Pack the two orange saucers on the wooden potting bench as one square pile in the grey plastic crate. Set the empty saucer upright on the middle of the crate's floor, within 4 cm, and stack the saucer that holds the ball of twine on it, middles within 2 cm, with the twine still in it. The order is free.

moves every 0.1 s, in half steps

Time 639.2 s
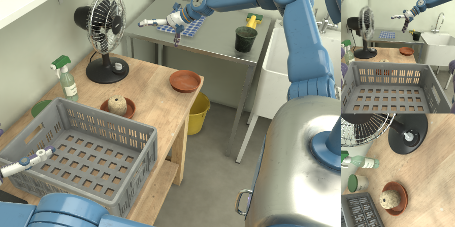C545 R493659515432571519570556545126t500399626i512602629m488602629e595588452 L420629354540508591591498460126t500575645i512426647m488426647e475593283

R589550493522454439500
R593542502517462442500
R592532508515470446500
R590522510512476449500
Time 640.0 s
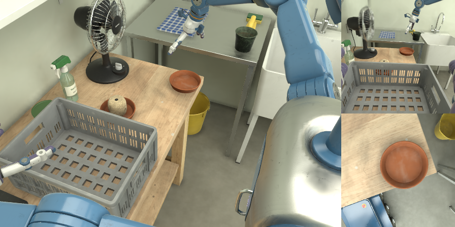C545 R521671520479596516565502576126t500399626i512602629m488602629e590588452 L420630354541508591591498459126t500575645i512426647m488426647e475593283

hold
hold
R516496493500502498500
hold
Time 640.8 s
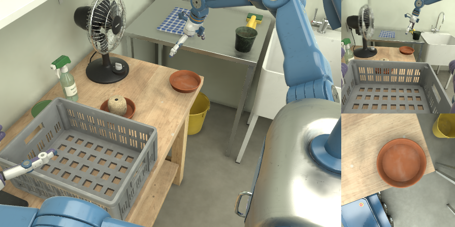C545 R521675520481597516565500576126t500399626i512602629m488602629e589590452 L421633354540508591591498460126t500575645i512426647m488426647e475595284

R513542494e440548496 L519560496e485612515
R513544494e442548497 L517562495499498494500e485612515
R514540493e444548495 L519558496e485610515
R514534491e446546495 L519552496e487608516
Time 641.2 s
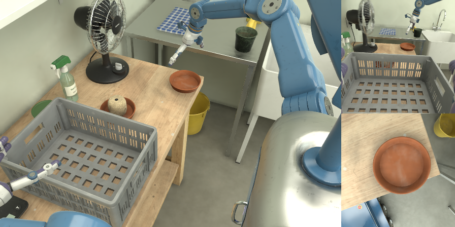C545 R521685520481597516565500576126t500399626i512602629m488602629e588599452 L420644354540508591592498460126t500575645i512426647m488426647e475605284

R516536491e446548495 L519552496e484610517
R516536493e446546495 L517550495e485608515
R513534494e446544495 L517548495e485606515
R514534493e446546495 L517548495499500496500e487606516
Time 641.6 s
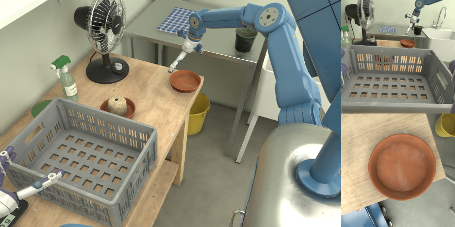C545 R521694520481597516565500576126t500399626i512602629m488602629e588608452 L421653354540508591592498460126t500575645i512426647m488426647e475614284

R514530493e448544496 L517544497e487604516
R514522493e450540494 L517536497e487596516
R514508493e450524494
L517510495
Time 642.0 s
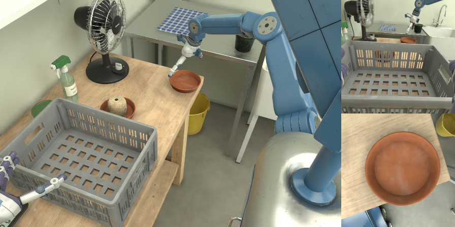C545 R521699520481597516565500576126t500399626i512602629m488602629e588615452 L420657354540508591592498460126t500575645i512426647m488426647e475621284

hold
hold
hold
R517508495500500500500t500505505i500494504m500494504
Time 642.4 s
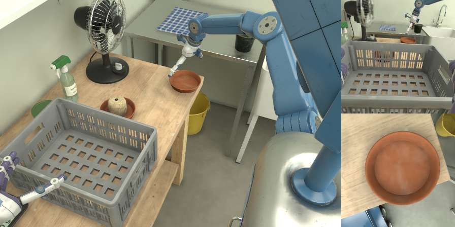C545 R521699520481597516565500576126t500399626i512602629m488602629e588615452 L421657354540508591592498460126t500575645i512426647m488426647e475621284

R522522494t500502501i500499501m500499501
R524536494500498500500t500509507i500493506m500493506
R524544494t500505504i500495503m500495503
R519554496i500496502m500496502
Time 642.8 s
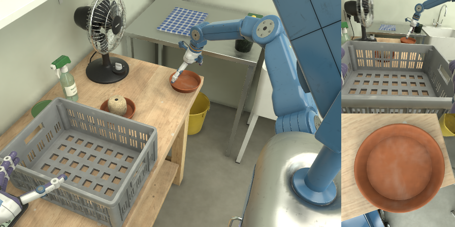C545 R523709521480597516564501577126t500406632i512595634m488595634e588618453 L421657354540508591592498460126t500575645i512426647m488426647e475621284

R513558494t500502502i500498500m500498500
R510550492502502500500t500502502i500497501m500497501
R512538492t500502502i500496502m500496502
R514524493t500504503i500495503m500495503 L517510495
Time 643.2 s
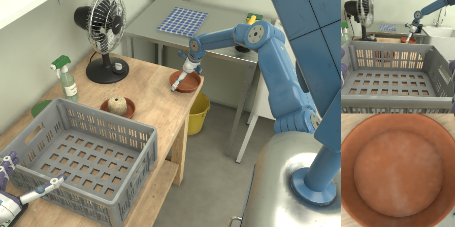C545 R523720521480597516564500577126t500408634i512592635m488592635e584623454 L420657354540508591592498460126t500575645i512426647m488426647e475621284

R514512493t500515508i500487507m500487507
R512502492t500502502i500497502m500497502
Rt500508504i500492504m500492504
Rt500492496i500505497m500505497
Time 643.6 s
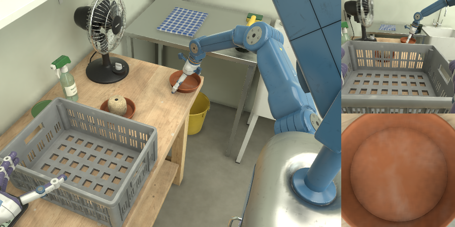C545 R523722521480597516564500577126t500415639i512584639m488585639e583624454 L421657354540508591592498460126t500575645i512426647m488426647e475621284

Rm500505497
Rt500492496i500506497m500507497
Rt500498499m500503499
R514492493
Rt500501500
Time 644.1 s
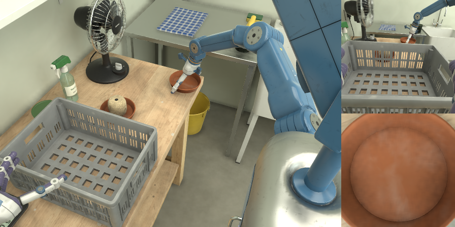C545 R523722521480597516564500577126t500408635i512590636m488591636e583624454 L421657354540508591592498460126t500575645i512426647m488426647e475621284

Rm500499500
R514492493
hold
hold
Rt500504503i500495504m500496503
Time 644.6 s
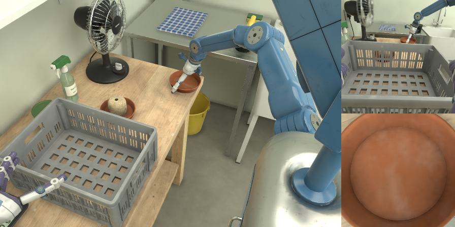C545 R523722521480597516564500577126t500409635i512590636m488590636e583624454 L421657354540508591592498460126t500575645i512426647m488426647e475621284

hold
Rt500504503i500494504m500496503
Rt500504503i500494504m500495503
Rt500504503i500494504m500496503
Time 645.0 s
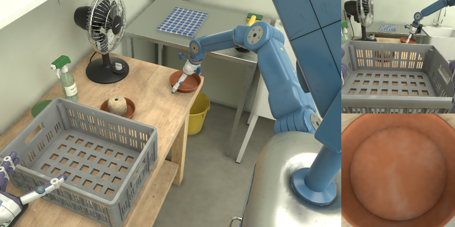C545 R523722521480597516564500577126t500413638i512585640m488585639e583624454 L421657354540508591592498460126t500575645i512426647m488426647e475621284

Rt500504503i500499500m500496503
Rt500505502i500495502m500497501
Rt500504502
Rt500506503i500493504m500495503
hold
Rm500496502
hold
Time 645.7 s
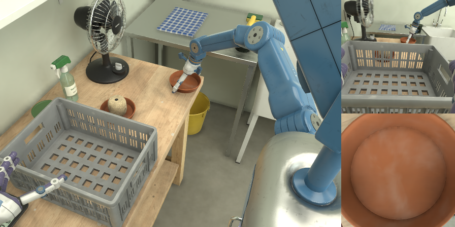C545 R524721521480597517564500577126t500416640i512583641m488583641e583624454 L421657354540508591592498460126t500575645i512426647m488426647e475621284

hold
R514486493
R514474493
R506456489500500498500
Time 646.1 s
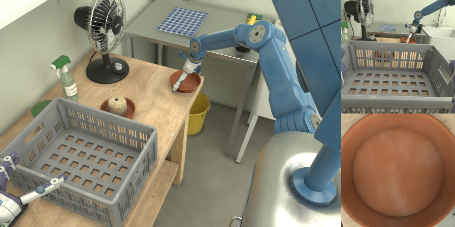C545 R523719521480597516564500577126t500417641i512581643m488581642e585623454 L421657355540508591592498460126t500575645i512426647m488426647e475621284

R497440483500496498500
R478436469500492500500t500504502i500494502m500496502
R459436457500488500500t500504502i500496502m500496503
R449442449500484498500t500505502i500496501m500496502
